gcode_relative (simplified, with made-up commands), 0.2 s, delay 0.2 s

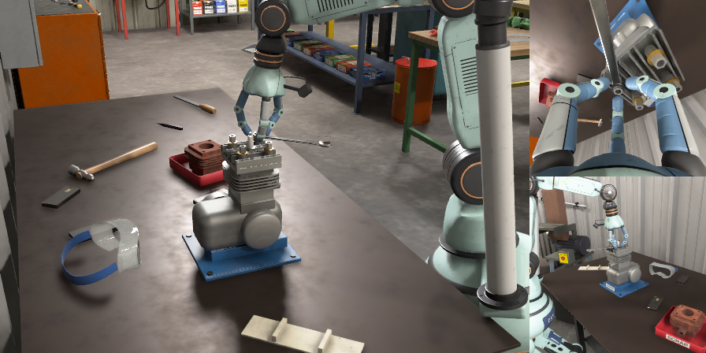R 416 96 264, 14 2 -99, 51 86 9, 28, tips 0 -22 147, 19 11 147, -19 11 147. Base. Camera -22 1242 711, 32 -86 -41, -94 -34 0

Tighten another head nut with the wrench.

G91 G1 X0.0 Y0.0 Z0.0 A0.0 B0.0 C0.0 S26.9
M100 (thumb) 0.0 2.8 -0.4
M100 (index) -1.9 -1.0 -0.3
M100 (middle) 2.6 -1.6 -0.1
